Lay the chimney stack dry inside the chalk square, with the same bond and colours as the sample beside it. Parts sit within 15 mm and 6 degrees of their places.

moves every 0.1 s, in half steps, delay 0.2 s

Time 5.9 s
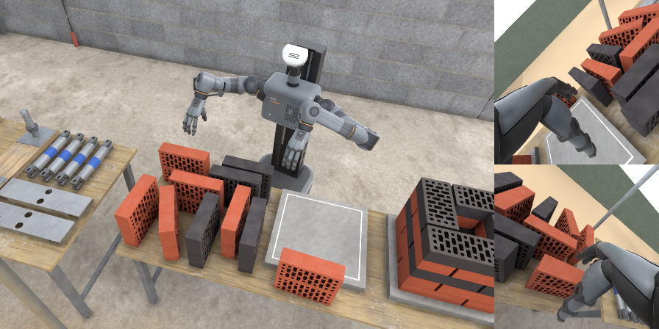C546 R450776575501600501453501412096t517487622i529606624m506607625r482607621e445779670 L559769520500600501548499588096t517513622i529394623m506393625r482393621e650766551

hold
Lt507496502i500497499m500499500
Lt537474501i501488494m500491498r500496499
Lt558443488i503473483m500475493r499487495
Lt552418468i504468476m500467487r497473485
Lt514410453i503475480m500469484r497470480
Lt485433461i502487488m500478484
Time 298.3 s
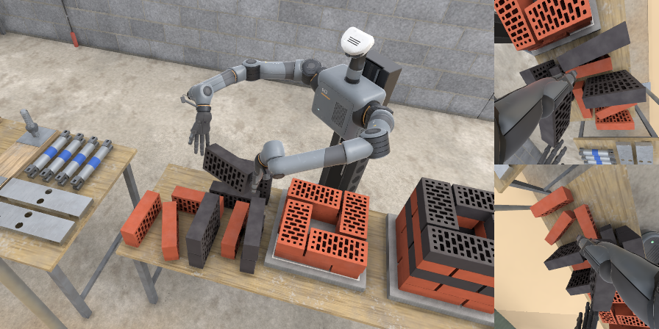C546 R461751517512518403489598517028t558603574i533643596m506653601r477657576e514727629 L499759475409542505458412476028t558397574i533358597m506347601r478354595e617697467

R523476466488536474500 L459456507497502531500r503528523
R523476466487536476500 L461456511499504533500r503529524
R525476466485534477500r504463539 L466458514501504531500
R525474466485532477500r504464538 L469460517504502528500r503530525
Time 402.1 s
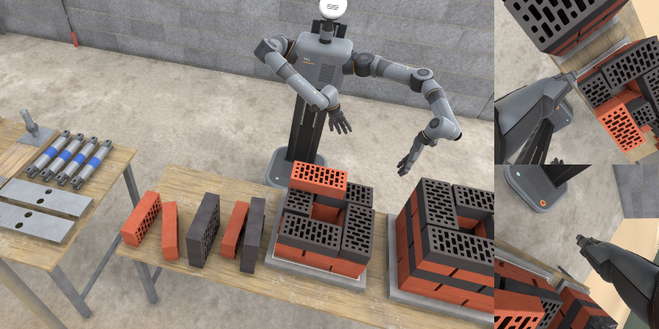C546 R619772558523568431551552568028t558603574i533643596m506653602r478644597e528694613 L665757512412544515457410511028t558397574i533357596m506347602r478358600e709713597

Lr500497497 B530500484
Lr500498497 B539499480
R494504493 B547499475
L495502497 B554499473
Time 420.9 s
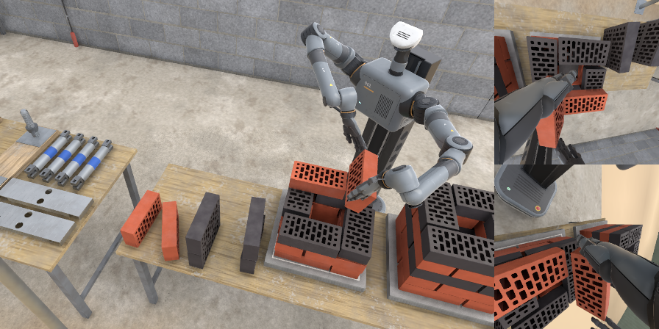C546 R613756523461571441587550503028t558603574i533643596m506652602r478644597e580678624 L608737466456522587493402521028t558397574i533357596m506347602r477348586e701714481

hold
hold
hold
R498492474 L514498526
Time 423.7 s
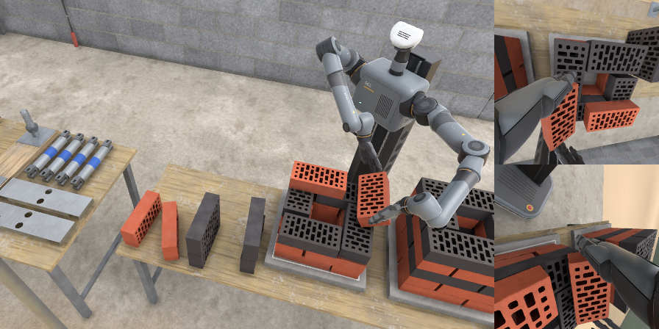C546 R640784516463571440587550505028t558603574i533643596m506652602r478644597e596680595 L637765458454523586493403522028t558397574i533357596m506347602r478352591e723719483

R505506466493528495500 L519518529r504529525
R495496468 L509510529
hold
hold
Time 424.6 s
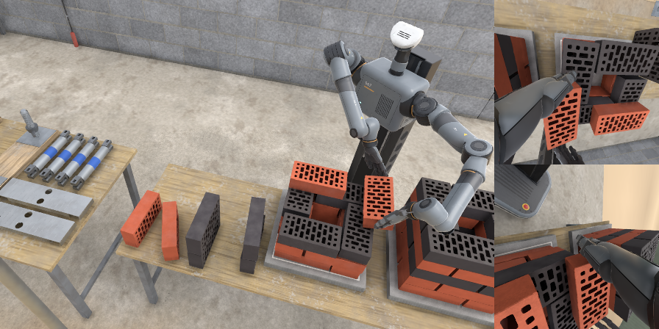C546 R644787515463571440587550505028t558603574i533643596m506652602r478646595e600681590 L641768457454523586492403522028t558397574i533357596m506347602r478351591e725719483

Lr504529526
Rr503471523
hold
Rr503470524 L494502530r504529526
R473490473 L489504531r504529526
R466492475r503469524 L481504533r504529526
R454494478 L469508534
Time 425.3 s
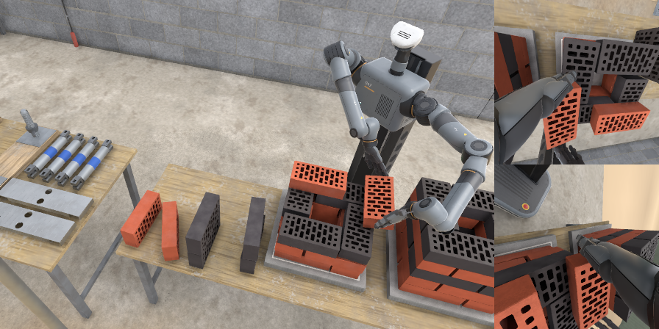C546 R644787515463571440587549505028t558603574i533643596m506652602r478646594e600681590 L640768457454523586491403522028t558397574i533357596m506347602r478351590e725720483

R444496480 L459510536r504530526e483508496
R436496481 L453510537523490495500e480512494
R436496481 L451508540
R441496483493526497500 L455510539r504530526
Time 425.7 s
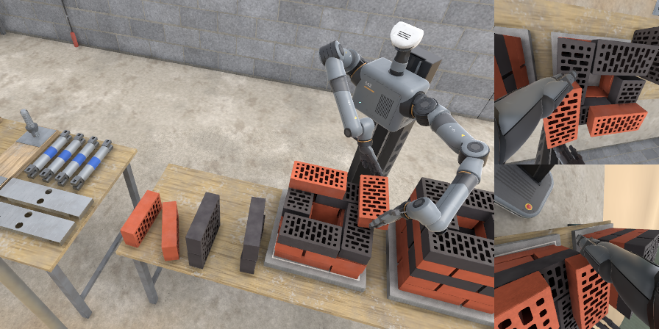C546 R635789517463571440587550505028t558603574i533643596m506652602r478645596e594683594 L632770459455523586491403522028t558397574i533357596m506347602r478351590e720721482

R447496481 L462510533521490495500r504530526
R455498481493526497500 L470510529r504530526
R463500482 L477512526520490498500
R472506486496522499500 L484516520518492500500
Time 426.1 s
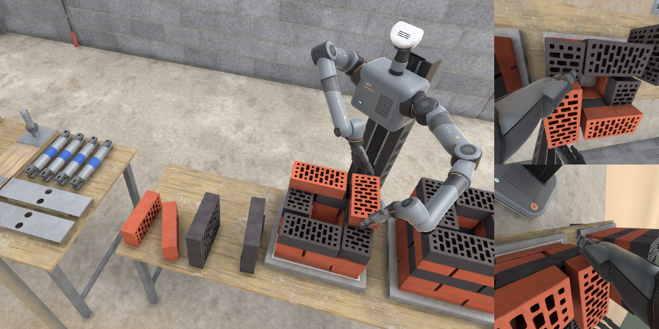C546 R629791518463571440586550505028t558603574i533643596m506652602r478644597e589686597 L626772460455524586491403522028t558397574i533357596m506347602r478352591e714723481

R484508491498518498500 L488518511515494501500
R492506500498514498500r503473520 L488514501511494502500r504530524
R496508509500510500500 L488510494509496502500r504528521
R499496513500506502500 L489494488507496503500r503525517
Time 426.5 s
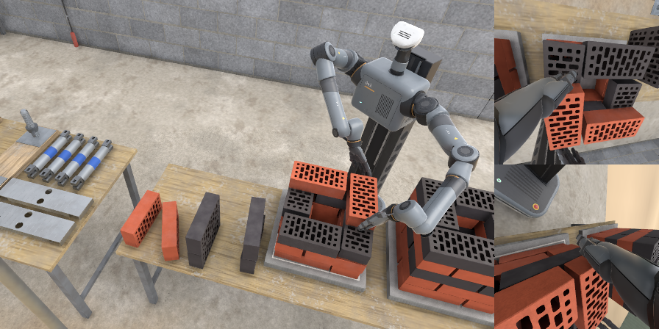C546 R629792520464571440587550506028t558603574i533643596m506652602r479637604e588687597 L626775458455524586491403523028t558397574i533357596m506347602r479361602e712725481

R503476516501504504500r501488508 L493474485505496503500r503521513
R505448511500504502500r500495503 L500446490503496503500r502510506
R505424503500502502500r500502499 L508422492503496503500r501501501
R502416491497500503500r500505497 L517414486503494503500r499485491
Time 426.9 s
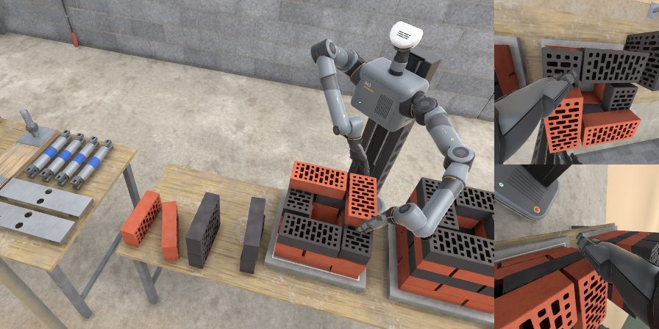C546 R630788523463571441586550507028t558603574i533643596m506652602r481621616e589682600 L624770454454523586493403523028t558397574i533357596m506347602r481383618e710724480

R499420478495496505500r498516489 L524420472501490506500r498478484
R495430460493492506500r498518486 L537434455500484510500r498479484
R494442444490490508500r498515487 L550444440499480513500r499487489
R493454434486488509500r499508491 L560454431497478515500r499493493
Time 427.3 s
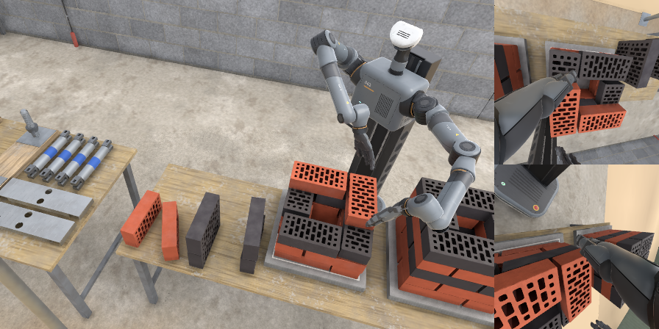C546 R629769516463567436584554508028t558603574i533643596m506652602r479638604e588678606 L631751446445520581497403522028t558397574i533357596m506347602r479360602e714719481

R494458428484486510500r499504495 L564460428495476515500
R489460425484484510500 L566462428493474516500r500498497
R489460423481482508500 L566462430494474518500r500499499e531488509
R492464418479482507500r500501499 L569466431494472518500
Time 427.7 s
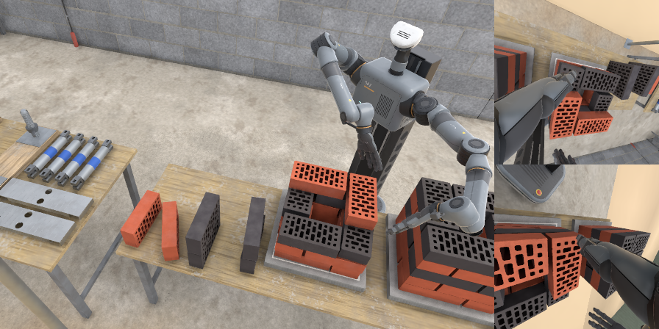C546 R628761502466558426579560511028t558603574i533643596m506652602r478643598e589681602 L643743432431517570503403526028t558397574i533357596m506347602r478356597e722717483

R491470414479482507500 L569470431491470516500
R491476416481482506500 L568478436491472514500r500500499
R493484422481484506500 L561486443493474514500r500499498
R494492436482488504500 L550492456494478512500r500499499
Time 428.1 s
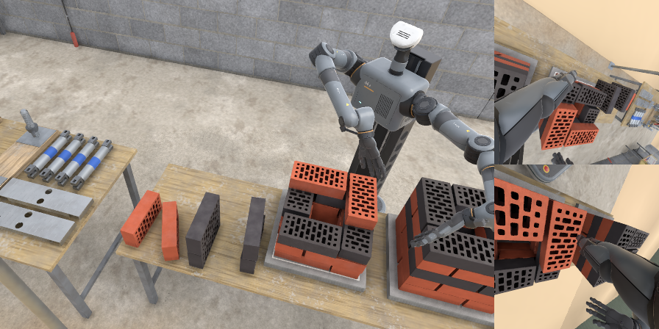C546 R627753480476544413574566513028t558603574i533643596m506652602r478644597e588691595 L659736414414510550509406534028t558397574i533357596m506347602r478355597e728716485

R495496452486490503500 L536496469495484507500r500500501
R498496472492494502500 L521498483497490505500
Lr500501501
Lr500500499
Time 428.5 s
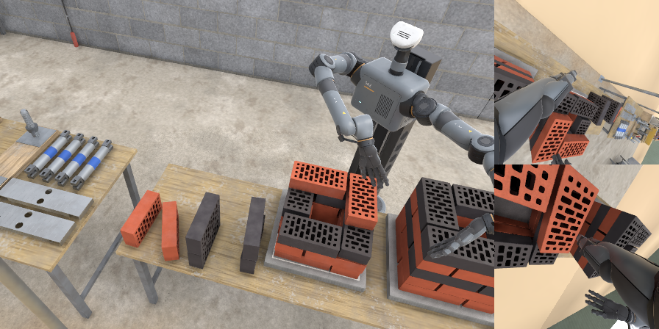C546 R626752471480537409572569512028t558603574i533643596m506652602r478644597e589699590 L666736408409507541510408538028t558397574i533357596m506347602r478355597e732716486

R500500502 Lr500500499
Lr500501500
Lr500500501
hold
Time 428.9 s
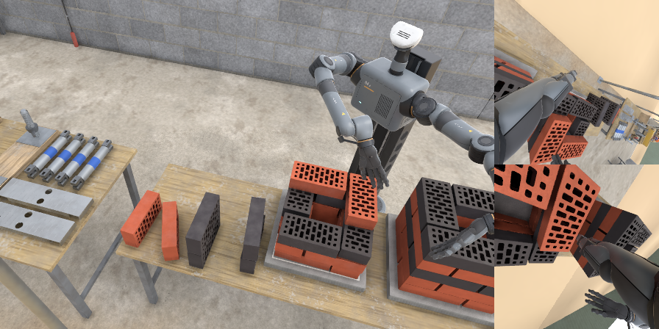C546 R626752471480536409572569512028t558603574i533643596m506652602r478644597e589699590 L665736408409507541510408538028t558397574i533357596m506347602r478356596e732716486

L498500502
Lr500500499
Lr500501500
hold
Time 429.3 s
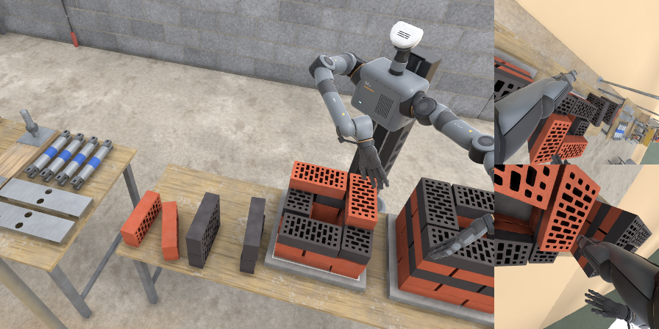C546 R626752471480536409572569512028t558603574i533643596m506652602r478644597e589699590 L665736408409507541510408537028t558397574i533357596m506347602r478356597e732716486

Lr500501500
Lr500501500 B500500499
Lr500497496 B500500493
B500500482
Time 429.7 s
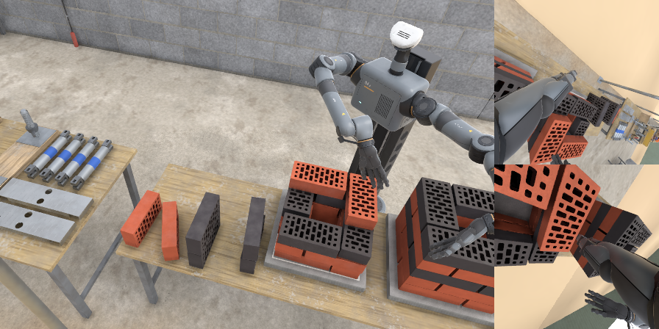C546 R626752471480536409572569512028t558603574i533643596m506652602r478644597e589699590 L665736408409507541510408537028t558397574i533357596m506347602r479360603e732716486

B500500469
R495500503 L494498501 B500500457
L492498502 B500500449
B500500441
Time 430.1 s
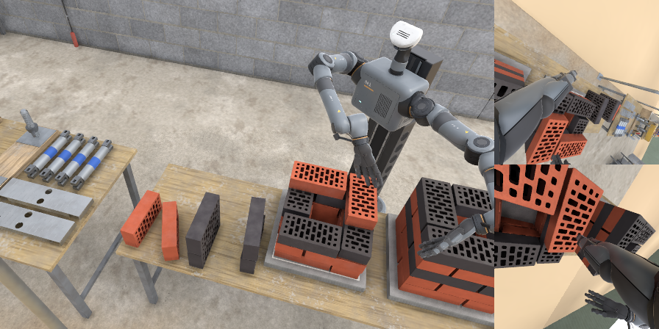C546 R612752478471536411573569504028t558603574i533643596m506652602r478644597e588699598 L645736411413507550514408536028t558397574i533357596m506347602r479359601e722716483

R498498502 L497500503 B500500435
B500500429
R498500502 B500500425
L498498502 B500500422
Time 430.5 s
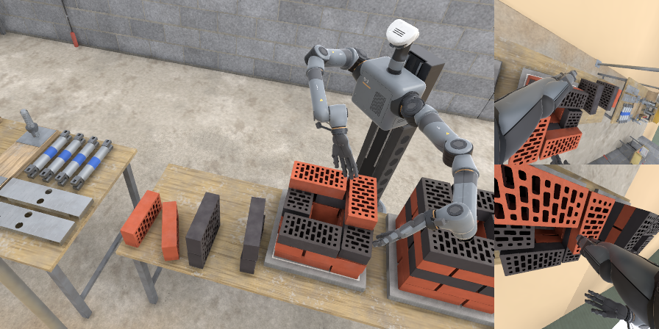C546 R590752494456536418572569492028t558603574i533643596m506652602r478644597e587699618 L611736422423507564520408533028t558397574i533357596m506347602r479359601e696716479

B500500420
B500500421
B500500424
B500500429
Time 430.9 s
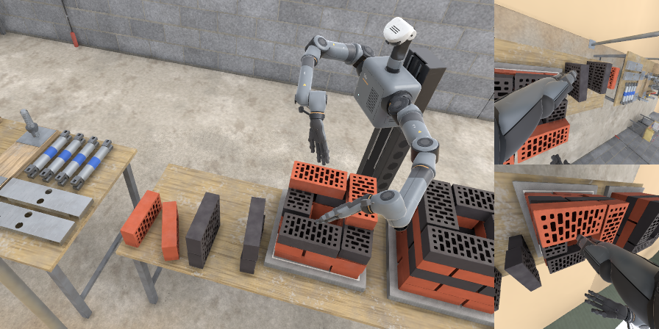C546 R565752520438536430568569475028t558603574i533643596m506652602r478644597e592699642 L568736446441507580527408528028t558397574i533357596m506347602r479359601e665716481

R502498500 B500500435
B500500442
B501500450
R502500498 L503500497 B501500460
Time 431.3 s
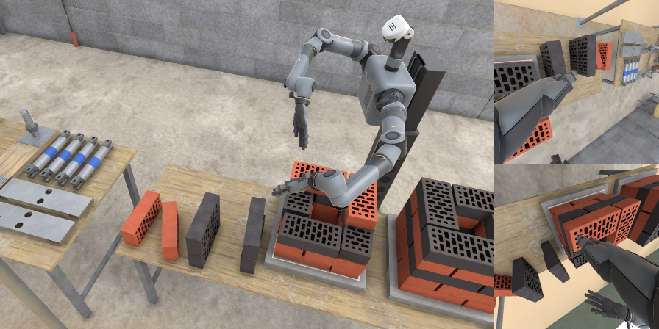C546 R550752547425536444562569462028t558603574i533643596m506652602r478644597e600699660 L538736474458507591532408522028t558397574i533357596m506347602r479359601e640716488

R502500498 B500500471
B500500482
R503498497 L505498497 B500500492
L505498495 B503500499
